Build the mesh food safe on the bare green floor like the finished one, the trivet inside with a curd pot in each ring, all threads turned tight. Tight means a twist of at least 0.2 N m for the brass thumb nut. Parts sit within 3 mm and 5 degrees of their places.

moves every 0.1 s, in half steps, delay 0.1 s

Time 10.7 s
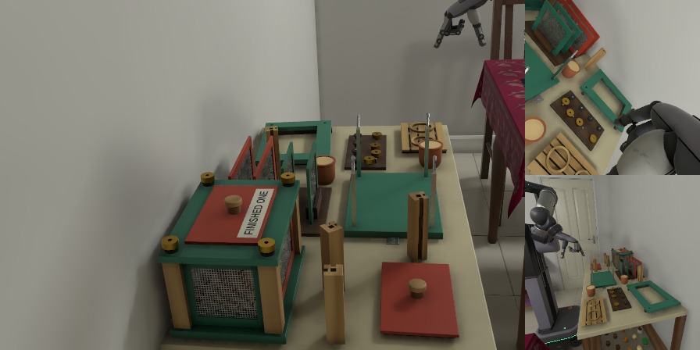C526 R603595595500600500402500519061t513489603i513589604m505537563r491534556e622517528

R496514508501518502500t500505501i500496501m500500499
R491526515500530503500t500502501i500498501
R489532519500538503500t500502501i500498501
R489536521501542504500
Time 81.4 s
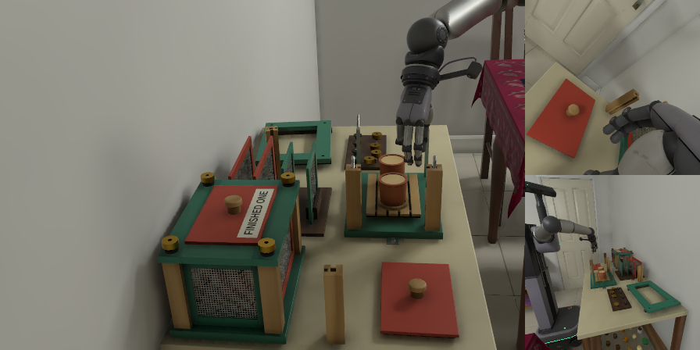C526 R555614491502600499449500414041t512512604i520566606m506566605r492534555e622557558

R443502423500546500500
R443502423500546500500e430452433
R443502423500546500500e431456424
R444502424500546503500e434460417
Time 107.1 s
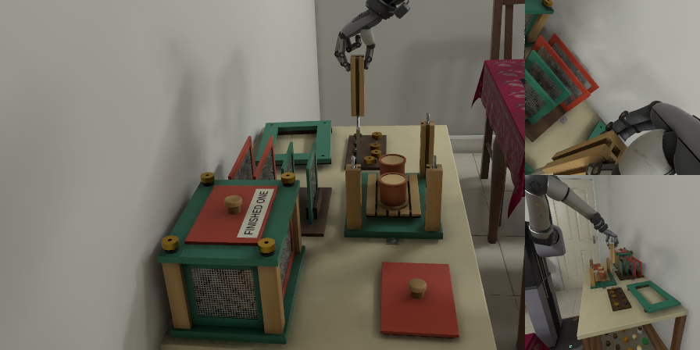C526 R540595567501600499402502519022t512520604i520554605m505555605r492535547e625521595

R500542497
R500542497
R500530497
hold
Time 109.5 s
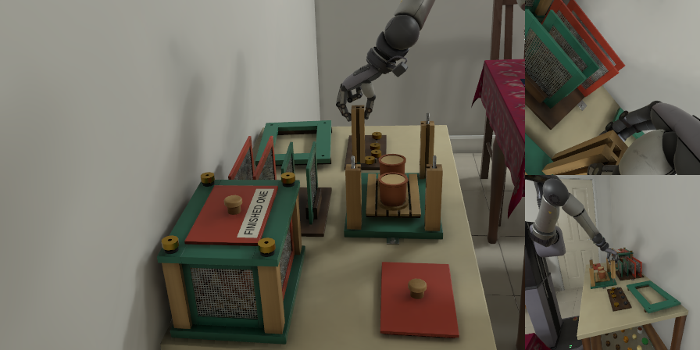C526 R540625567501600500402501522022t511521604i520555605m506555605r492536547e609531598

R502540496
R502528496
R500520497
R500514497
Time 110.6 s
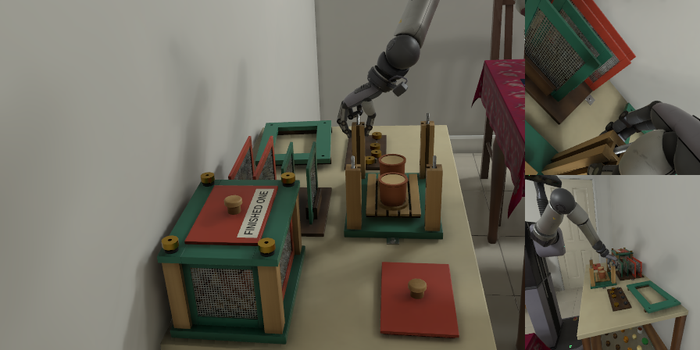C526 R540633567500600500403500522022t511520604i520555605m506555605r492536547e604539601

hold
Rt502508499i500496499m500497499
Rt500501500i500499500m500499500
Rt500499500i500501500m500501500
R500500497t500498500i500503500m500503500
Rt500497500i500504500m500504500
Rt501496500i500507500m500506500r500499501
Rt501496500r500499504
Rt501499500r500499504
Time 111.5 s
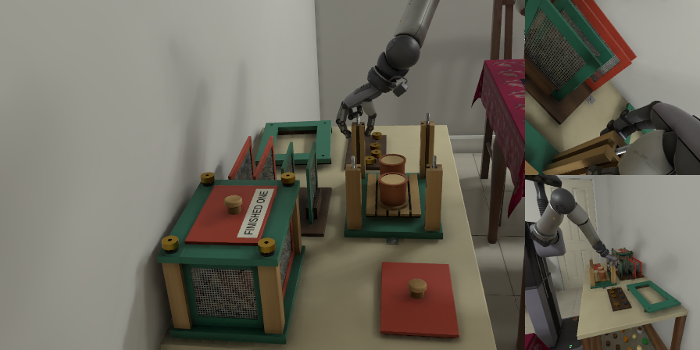C526 R540633567500600500403500522031t511517604i520560606m506560605r492536547e604539601

Rr500499505
Rt501501500r500499504
R500488497r500499504
R500464497
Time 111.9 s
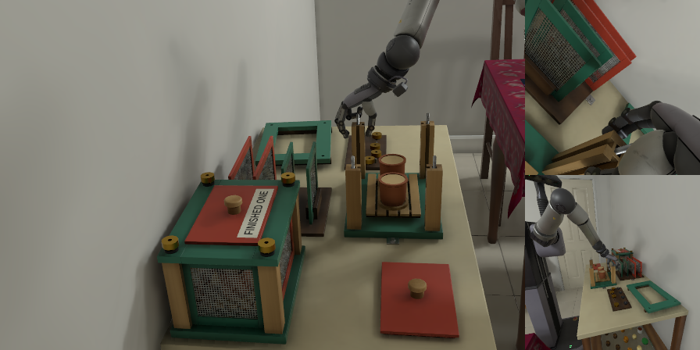C526 R540633567500600500403500522035t512515604i520563606m506563605r492534554e604538601

R499436496
R489404493
R471394485500498500500t500501500i500498500m500499500
R438406475t500506499i500496499m500497499r500500499
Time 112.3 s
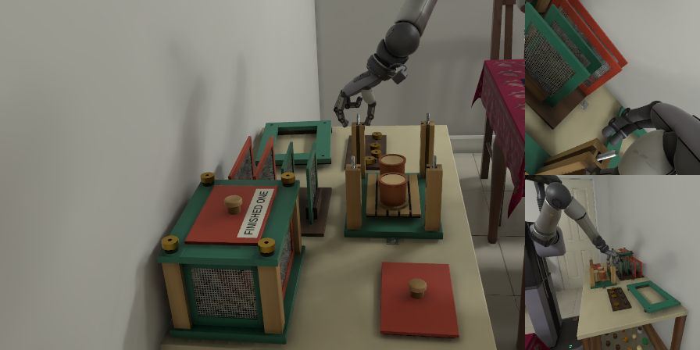C526 R539622567500600500403500522035t512516604i520563606m506563605r492534555e609529597

R406436464501496502500t500500501i500499500m500499500r500501500
R385474455501496502500t500504500i500497500m500498500
R376502451500494503500t500499500i500501500m500500501r500500501
R374518451500494503500t500505499i500497499m500497499r500499500
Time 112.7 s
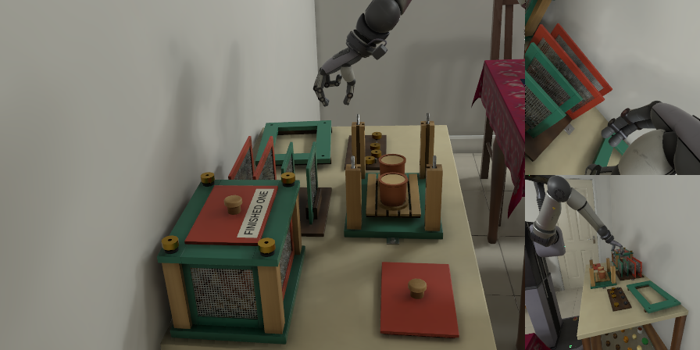C526 R526611562499600500402499521030t512518604i520561605m506561605r492534555e603525588

R374522451500494503500t500499500i500499500m500499500
R374522451501496504500t500504500i500497500m500498500r500500499e409566444
R374522451501496504500t500499500i500500501r500501500
R372524452501496504500t500504500i500499500m500498500
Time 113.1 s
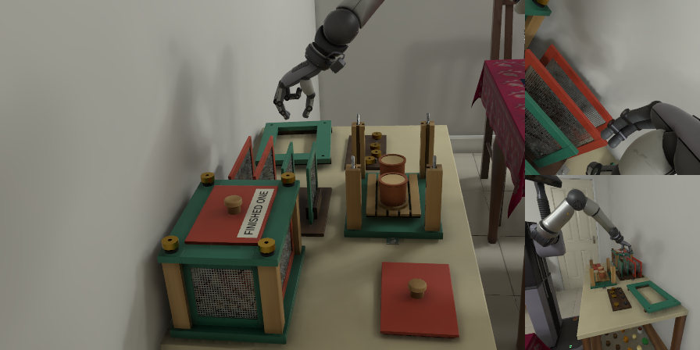C526 R501615553498600500401498517025t513521604i520558605m506559605r492534555e583536576

R376526454501494504500t500500501i500499500r500500501
R387530458t500501500i500498500
R412534467500496503500t500505499i500495499m500496499r500500499
R447538480t500501500i500499500m500499500r500500499
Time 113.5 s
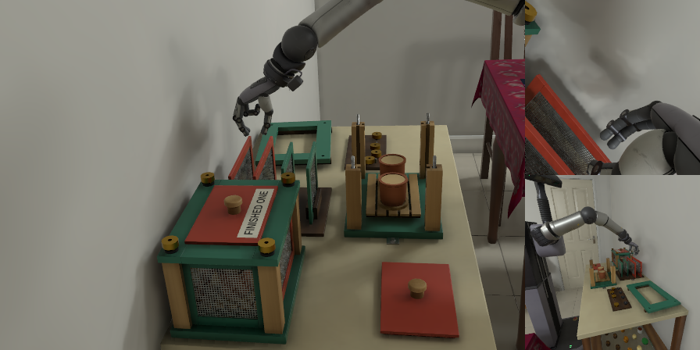C526 R482619546497600501401497514023t513522605i520557605m506557605r492534556e573549567

R478534492t500505499i500498499m500498499
Rt500499501i500501501m500500501r500500501
R501508502
hold
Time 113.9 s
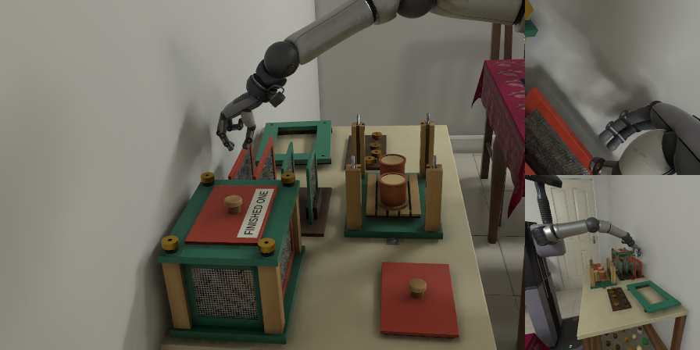C526 R475625544497600500401497513017t513526604i520555605m506555605r492534555e569560561

Rt500499500
hold
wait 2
R504498499
hold
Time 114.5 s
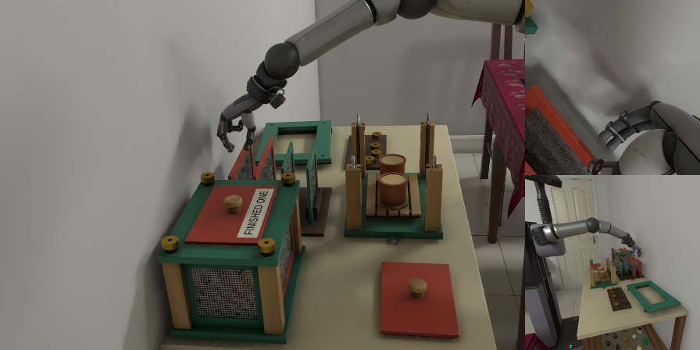C526 R475625544496600500401496513020t513523605i520556606m506555606r492534556e569560561

R504496499
R503496500
hold
hold
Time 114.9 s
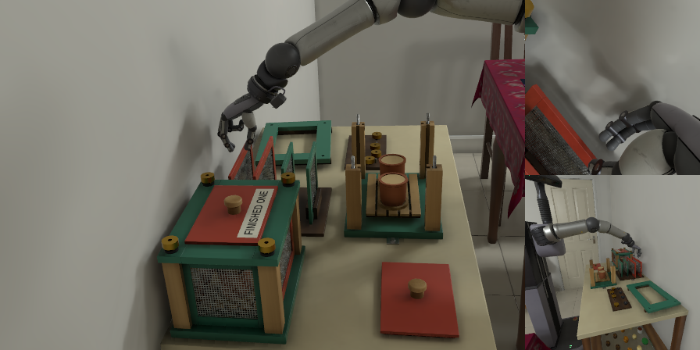C526 R475625544496600500401496513020t513523605i520556606m506555606r492534556e569559562

R502514499
R502530499501502502500
R502540499
R503534498
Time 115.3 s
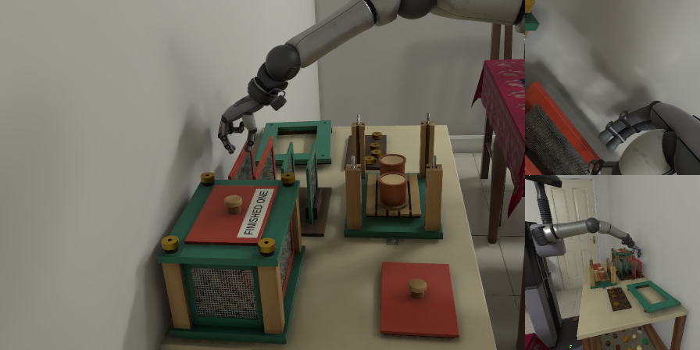C526 R475627545496600500401496514020t513523605i520556606m506555606r492534556e569560561

R503522498
hold
hold
Rt500505500i500494500m500495500
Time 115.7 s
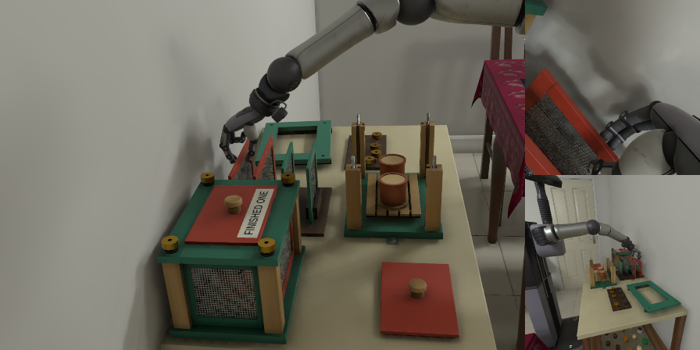C526 R475632545496600501401496514020t513523605i520556606m506555606r492534556e568563561

Ri500493500m500494500
Rt500505500i500492500m500494500
Rt500505500i500492499m500494499
Rt500505500i500492499m500494499
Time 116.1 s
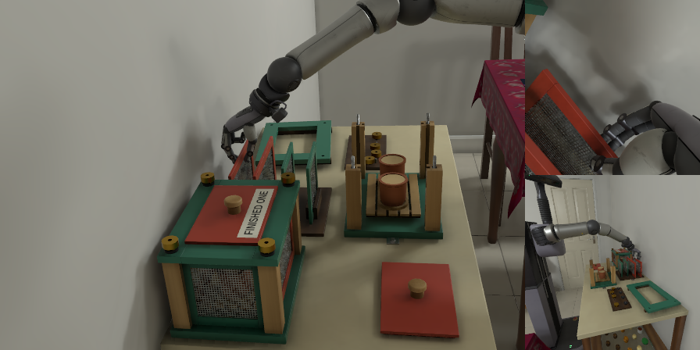C526 R475632545496600501401496514008t513528605i520548606m506549606r492534556e568563561

Rt500505500m500494500
Rt500502499i499498499m500497500
Rt500507498i498496499m499499499r500500499
R502500499t501510496i498496498m499499498r500500497
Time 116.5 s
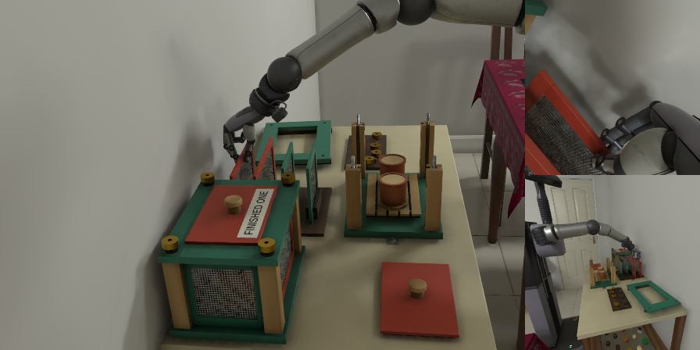C526 R475632545496600501401495514003t513529605i520545606m506545605r492534556e568563561

Ri499495498
Ri499494498m500497499
Rt501509498m500496499r500500498
hold
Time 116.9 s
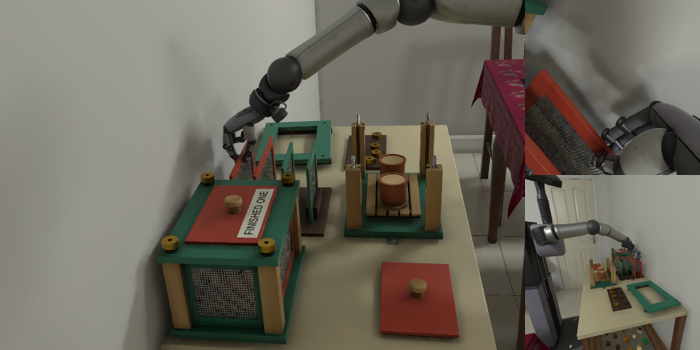C526 R475632545495600501401495514002t513530605i520545606m505545605r492534552e568563561

hold
R502474499r500500498e503492510
R502448499
R502412499
R503390498r500501498
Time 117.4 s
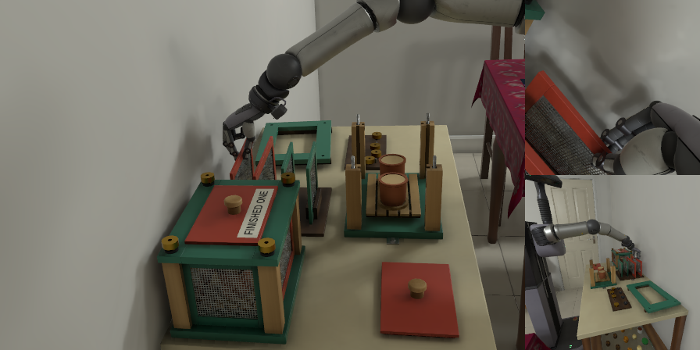C526 R475629545496600501401496514002t513530605i520545606m505545605r492534550e569562562

R506376498
R512372496
R530378497
R555388496e544416537
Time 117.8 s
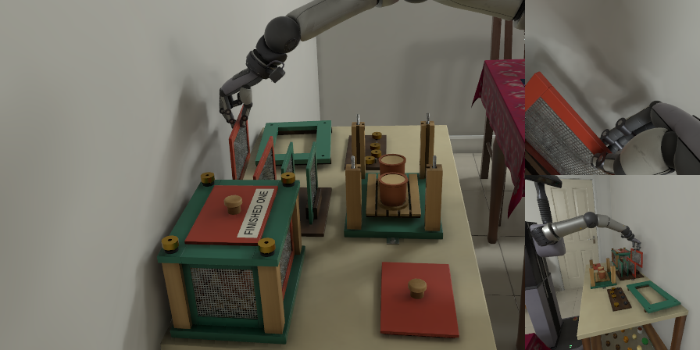C526 R476607544495600501401495514002t512530605i520544606m505545606r492535549e573548564

R585414495
R606438494
R622462491
R628476489e583424545
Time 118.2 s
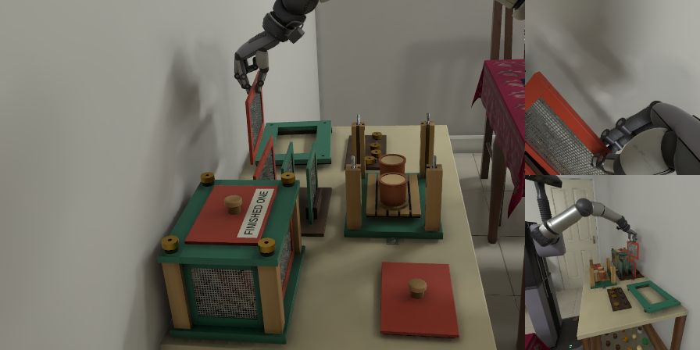C526 R490593544495600501401495514002t512530605i520544606m505545606r492535548e584531572

R631486490
R631488492
R631488492
R628488492500500497500e586460532
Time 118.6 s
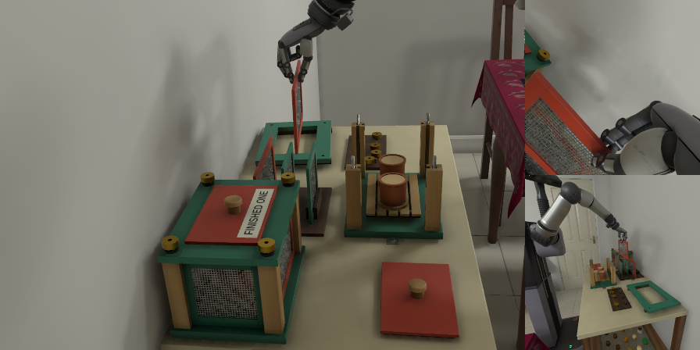C526 R512590542495600501401495514002t512530605i520544606m505545606r492535548e600520578

R619490491e579472530
R605492492e569480527
R574502494
R542510495
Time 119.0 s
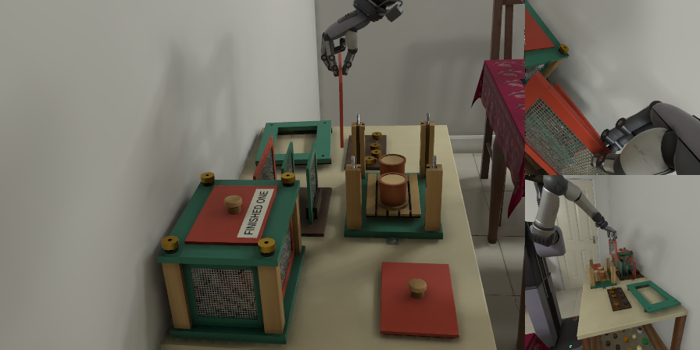C526 R531588541495600501401495514002t512530605i520544606m505545606r492535548e610516582

R515512496
hold
R500502497
hold
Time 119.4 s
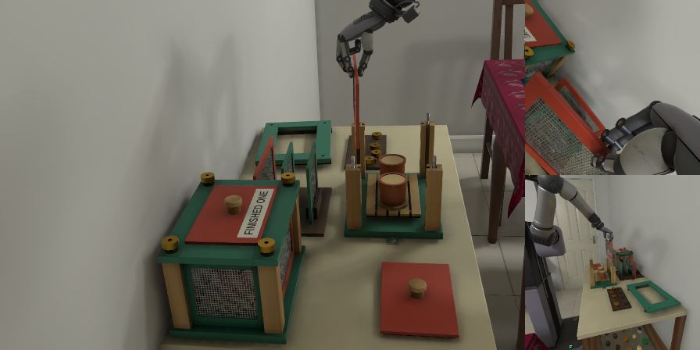C526 R536589540496600501401496514002t512530605i520544606m505545606r492535548e613515583

hold
hold
hold
R498500497
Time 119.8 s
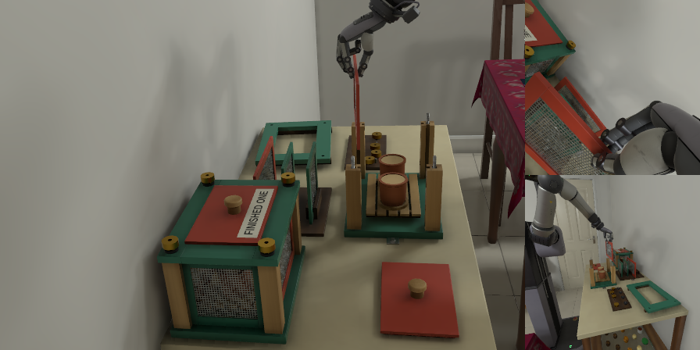C526 R536590541496600501401496514002t512530605i520544606m505545606r492535548e613516583

hold
hold
hold
hold
R499502498500504500500
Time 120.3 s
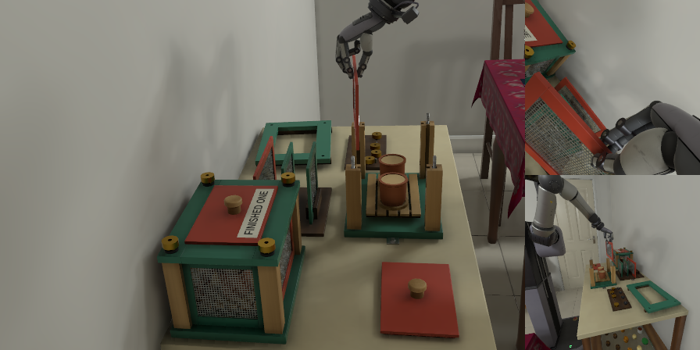C526 R535590540496600501401496514002t512530605i520544606m505545606r492535548e612516583

R498504497500508500500
R498506497502512499500
R498506497502512499500
R499510498
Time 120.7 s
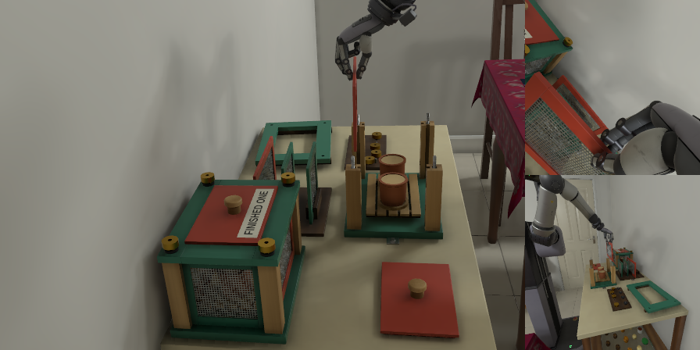C526 R535591540496600501402496519002t512530605i520544606m505545606r492535548e611515581

R499514498
R502520499
R502522499
R500524497
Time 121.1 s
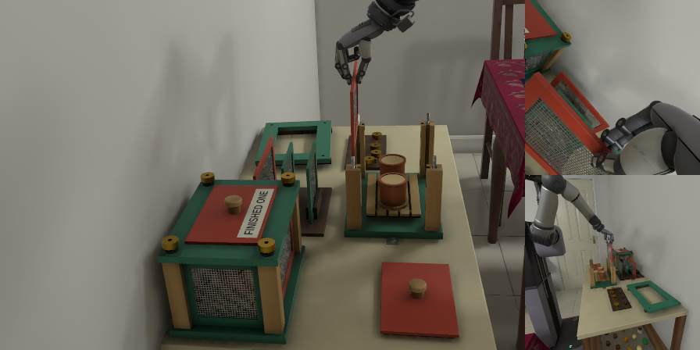C526 R535593540497600501402496521002t512530605i520544606m505545606r492535548e610515579

R500522497
R500520497
R502518499
R502518499
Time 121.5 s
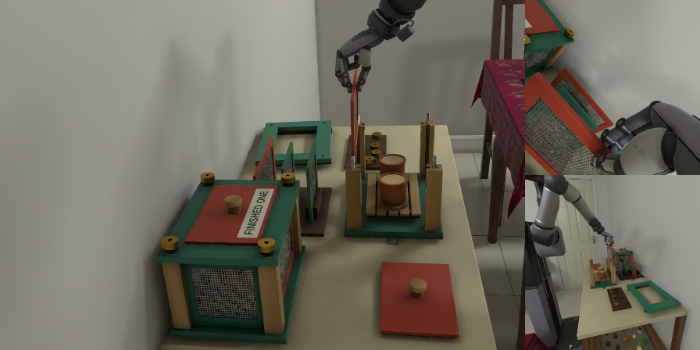C526 R535598540497600501402497521002t512530605i520544606m505545606r492535548e608515578

R500518497
R500512497
hold
Rt500509497m500496497
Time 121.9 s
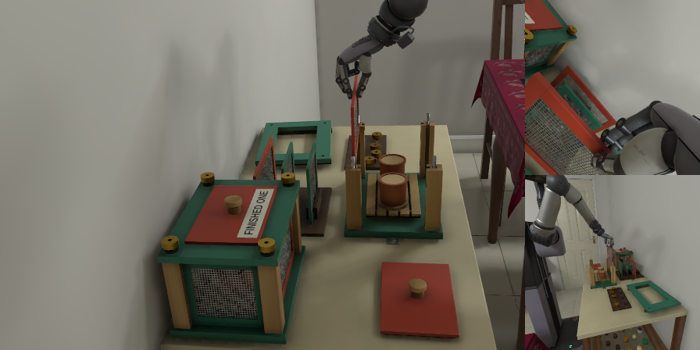C526 R535600540497600501402497521002t512530605i520544606m505545606r492535548e606516578

hold
hold
R500520497
R499542498e474516500
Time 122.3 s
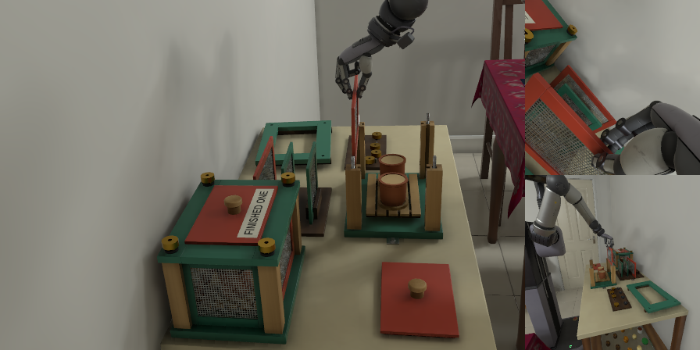C526 R535600540497600501402496521002t512530605i520544606m506545605r492535548e606516578

R500564500e459524499
R500574500e452530500
R502580499e448536498
R502580499500502500500
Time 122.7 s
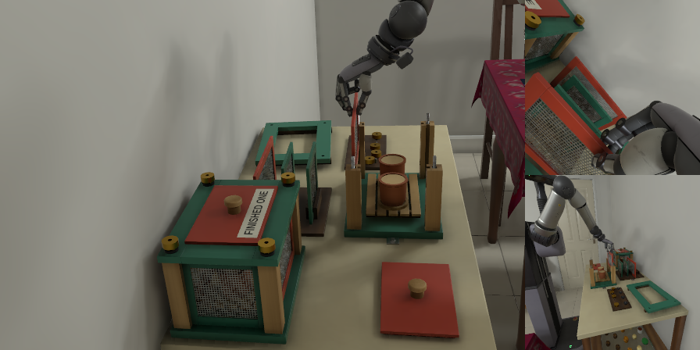C526 R535611541497600501402497521002t512530605i520544606m506545605r492535548e600519577

R502578499
R500570497
R500556497498500501500
R500540497
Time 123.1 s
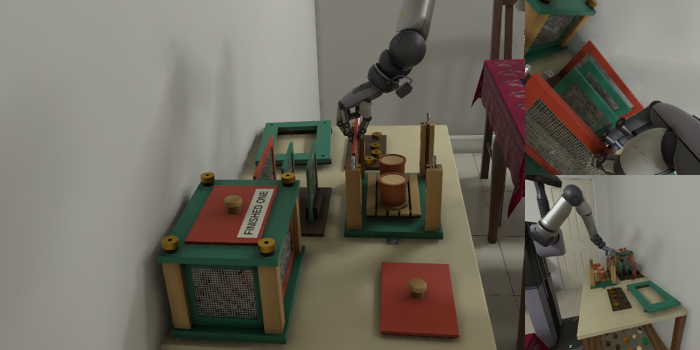C526 R535625541497600501403497522002t512530605i520544606m506545605r492535548e591526577

R502528499t502509497m499496498
R502520499500500500500
R502512499
hold
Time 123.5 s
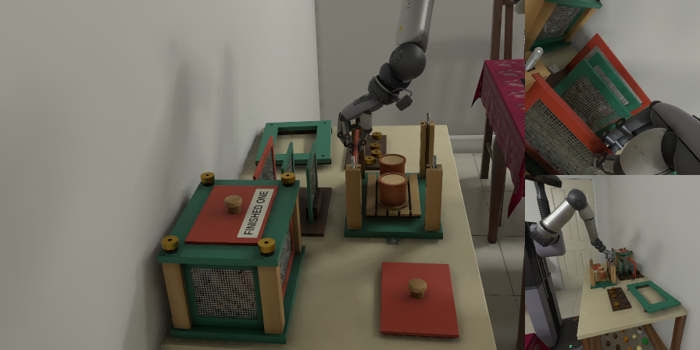C526 R535630541497600501402497522002t512530605i520544606m505545605r492535548e588531578

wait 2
Rt501505499i499497499m500498499
Rt500501500i500499500m500499500
Rt500499500i500502500m500502500
Rt500497500i500503500m500503500
Rt500496500i500505500m500504500
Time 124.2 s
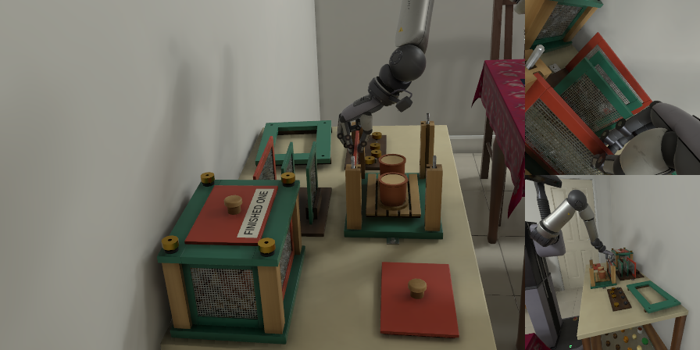C526 R535630541497600501402497522004t512529605i521545606m505546605r492535548e587531578

Rt500495499i500510499m500505500r500499502
Rt501498499i500508498m500504500r500499504
Rt501500499i500506498r500499505
Rt500501500i500502500r500500504
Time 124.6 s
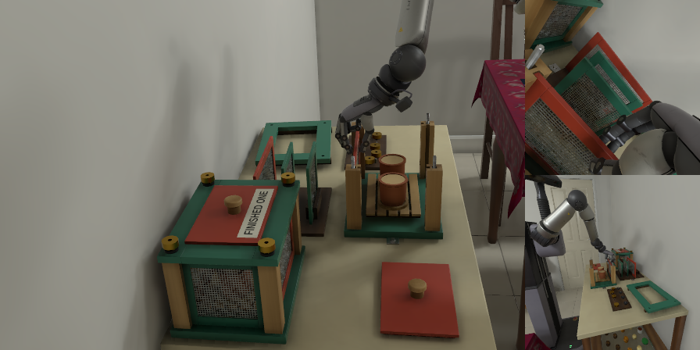C526 R535630541497600501403497522014t512525604i520551606m505551605r492534550e587531578

Rr500500503
R500488497t500499500i500501500m500502500
R499466498t500499500
R483448498t500498500i500503500m500503500
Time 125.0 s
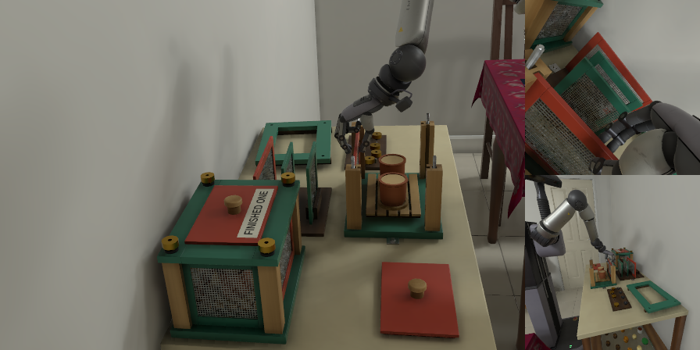C526 R535630541497600501402497522015t512525604i520553605m505553605r492534555e587531578

R458438497500496500500i500502500
R425448495500494500500
R401470493500492500500
R385490492500492500500
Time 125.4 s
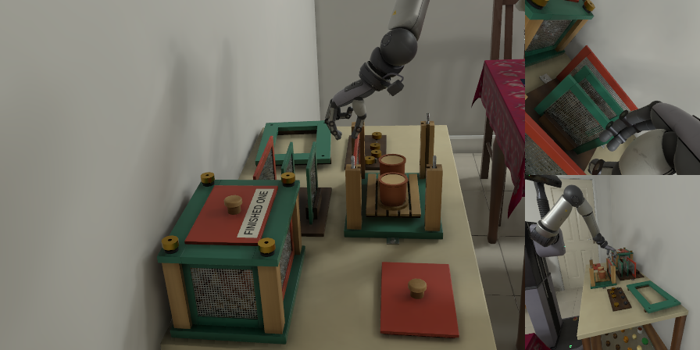C526 R529621541497600501402497520019t512524604i520555605m505555605r492534555e591526576

R378500493501492502500
R385506492500492503500
R401514493500494503500
R431522495
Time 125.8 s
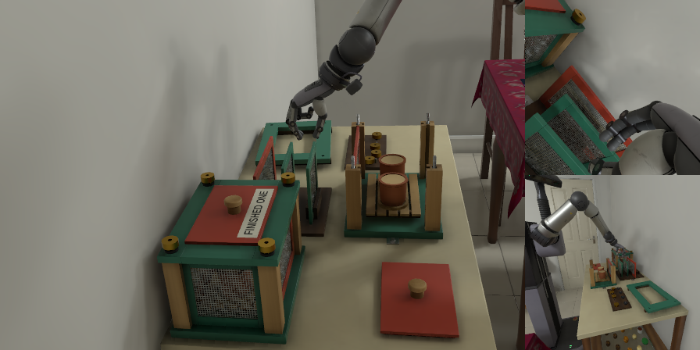C526 R506620540497600501401497515019t512523604i520555605m505555605r492534555e581534568

R460528498
R486524498
R499514498
hold
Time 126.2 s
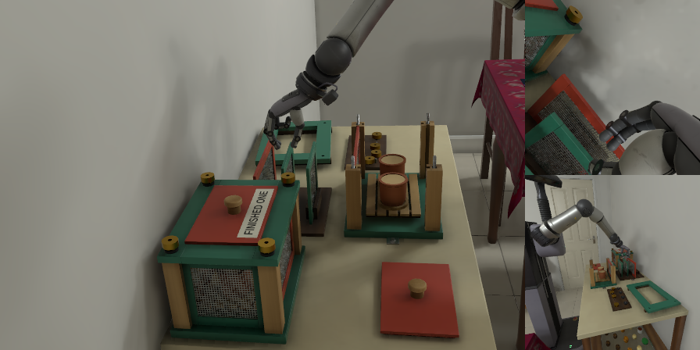C526 R499625540496600500401496514019t512523604i520555605m505555605r492534555e578538567

hold
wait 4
R503498500
hold
hold
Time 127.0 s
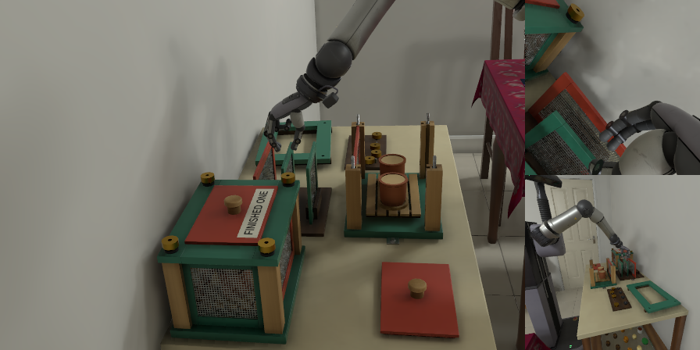C526 R499625540496600500401496514019t512523604i520555605m505555605r492534555e578538567

hold
R502514499500498500500
R502528499
R502538499
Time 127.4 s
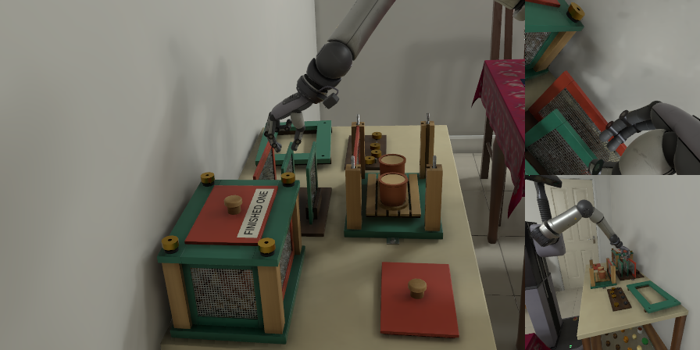C526 R500626540496600501401496514019t512523604i520555605m505555605r492534555e578539567

R500534497
R502522496
R503510498
hold
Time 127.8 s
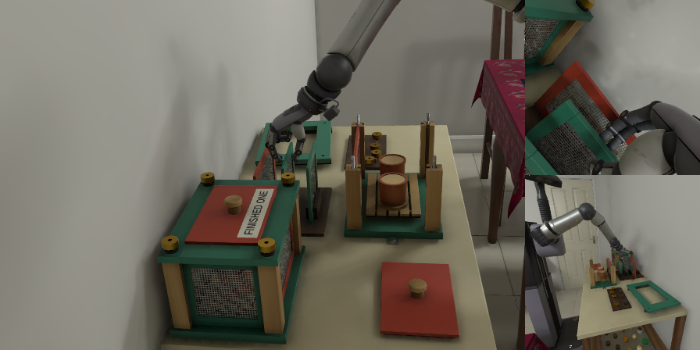C526 R500632540496600500401496514019t512523604i520555605m505555605r492534555e576542566

Rt500504500i500496500m500496500
Rt500505500i500495500
Ri500495500m500495500
Rt500504500i500495500m500495500
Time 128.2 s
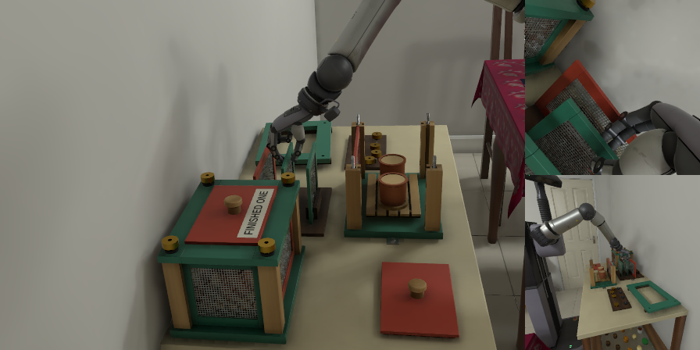C526 R500632540496600500401496514012t512527604i520552605m505552605r492534555e576542566

Rt500504500i500495500m500495500
Rt500504500i500495500m500495500
Rt500504500i500494500m500495500
Rt500499500i500499500m500495500
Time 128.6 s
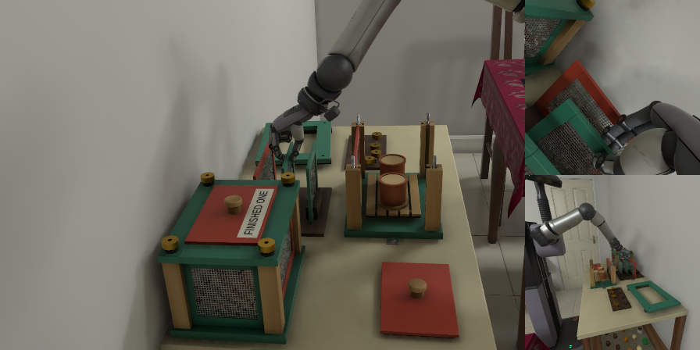C526 R500632540496600500401496514004t512530605i520547606m505546605r492534555e576542566

Rt501504499i499498499m500499499
Rt501509497i499497498m500499498r500500498
Rt501510497
Ri499496499m500497499r500500498
